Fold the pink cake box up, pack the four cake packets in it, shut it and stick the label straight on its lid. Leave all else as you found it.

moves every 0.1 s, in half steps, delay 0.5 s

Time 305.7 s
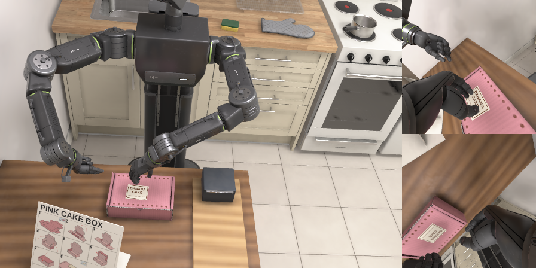C546 R442792475587544520452579538006t513526605i513552605m505537562r491534555l482533549e392724525 L480799479514599507599486504024t512479605i517442606m503442605r490442602l477440592e560729507

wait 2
L516526503504500500500
L530554502506500500500
R502498502 L538572500508500500500
L536572500508498500500
L524560501
L512548503e496534502
L504530502e490516499
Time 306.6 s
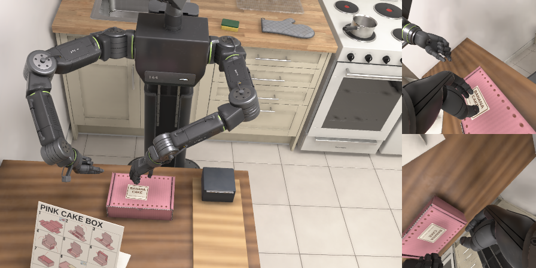C546 R442792475587544520452579537006t513526605i513552605m505537562r491534555l482533549e392724525 L481800479514599508599486504024t512479605i517442606m503442605r490442602l477440592e560730507

L502512502
L504492502
L504482498
L501480476
L499486456
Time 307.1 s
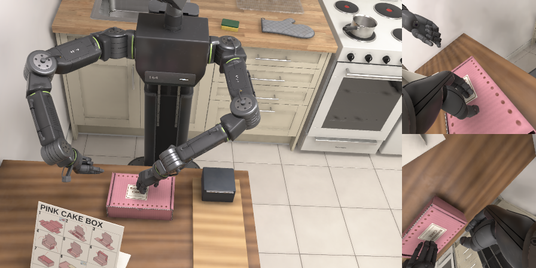C546 R442792475587544520451579538006t513526605i513552605m505537562r491534555l482533549e392724525 L486813479514598513599486504024t512479605i517442606m503442605r490442602l477440592e563739508

L496506460
L497520476
L500522492
hold
hold
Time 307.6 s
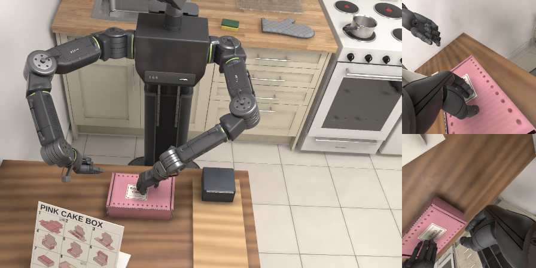C546 R442792475587544520451579538006t513526605i513552605m505537562r491534555l482533549e392724525 L486812478514598513599486504024t512479605i517442606m503442605r490442602l477440592e562739508

hold
hold
R493488510t500497500i500503500 L504472502
R485476517t500491500i500509500 L508440504t501502500i501498500m500496501r500498500l500498500e514458499
R479464525t500486500i500514500 L521414511498494502500t501508500i501492500m500491501r500492500l500493500
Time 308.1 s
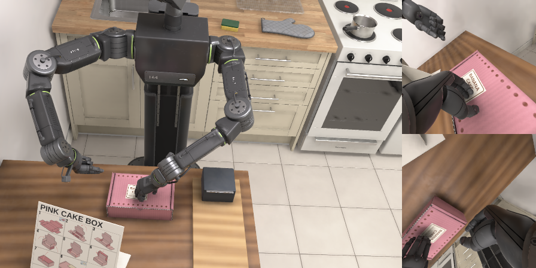C546 R442792475587544520452579538006t513526605i513552605m505537562r491534555l482533549e392724525 L486814472514598513599486504023t512479605i517443605m503443605r490442602l477440592e558743508

R476460529t500483500i500517501e481472525 L543408525494486504500t500513500i500487500m500487500r500488500l500488500
R476460531t500482499i500518500e485468523 L572416536490472505500t500517500i500484500m500484500r500484500l500487500
R478464529t500482500i500518500e491462520 L595424548487464509500t500518500i500483500m500483500r500483500l500487498
R485474521t500482498i500517498 L611430555487458509500t500518499i500483500m500483500r500483500l500487496
Ri500512498 L615432559487456511500t500514498i500487499m500486500r500485500l500489495
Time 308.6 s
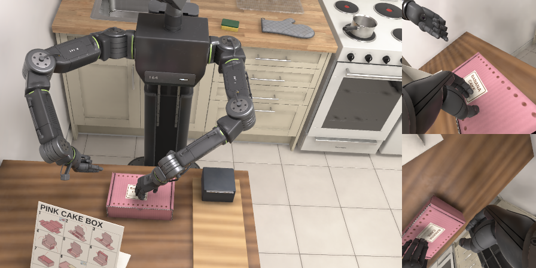C546 R441790476587544520451579538013t513521605i513557605m505537563r491534555l482533549e391724526 L486810472513598513599486504026t512480605i518441606m503441605r490441602l477439592e559741508

L613432559487456511500i500492498r500491500l500491496e621422589
L605436556487458511500m500496499
R502498502 L576452542492470508500
Rt500499500 L543474527496482504500
hold
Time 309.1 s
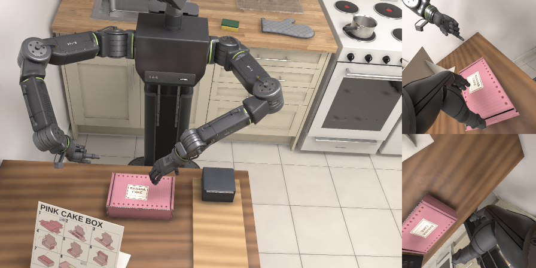C546 R436784481588544519452579537054t513494604i513585605m505537563r491534555l482533549e387717532 L502794479507600506596492525076t513505605i518416605m503416606r490416602l477419589e580724513

hold
hold
L500498502
hold
hold
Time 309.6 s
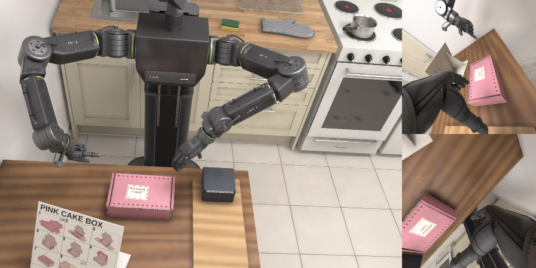C546 R436783482587544520451579537061t512490603i513589604m505537563r491534555l482533549e387717532 L518784487500600500588500547080t513510603i518411604m503410605r490410602l477413586e600712529

hold
hold
R500500500 L498500502
hold
R500498502
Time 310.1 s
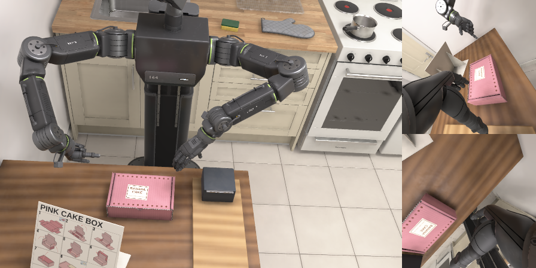C546 R436783482587544520451579538061t512489603i513589604m505537563r491534555l482533549e387717532 L518784487500600500588500547080t513510603i518411604m503410605r490410602l477413586e600712530

hold
hold
hold
hold
hold
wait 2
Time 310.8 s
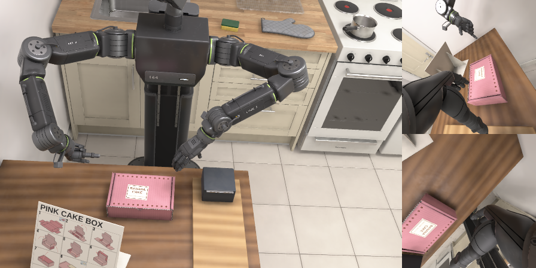C546 R436783481587544520451579538061t512489603i513589604m505537563r491534555l482533549e387717532 L517784487500600500588500547080t513510603i518411604m503410605r490410602l477413586e600712529

hold
hold
hold
hold
hold
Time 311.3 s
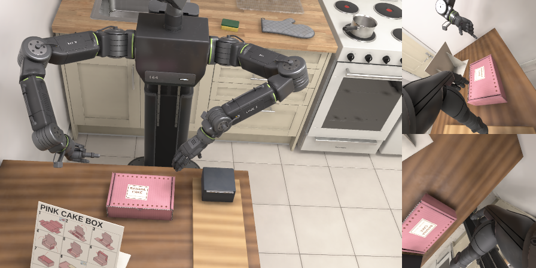C546 R436783481587544520451579538061t512489603i513589604m505537563r491534555l482533549e387717532 L517784487500600500588500547080t513510603i518411604m503410605r490410602l477413586e600712529

hold
hold
hold
hold
hold
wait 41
done
